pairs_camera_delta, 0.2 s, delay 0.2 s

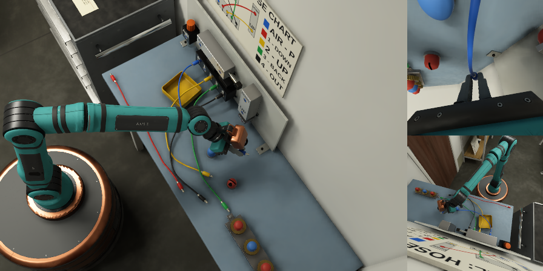R 135 57 1611, 70 48 53, 32 -87 37, 13. Camera 1600, 2 -39 -92

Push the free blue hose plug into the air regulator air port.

position x=+10 y=-47 z=-76 rotation rx=+0.3 ry=-7.8 rz=-20.1 grip=-13
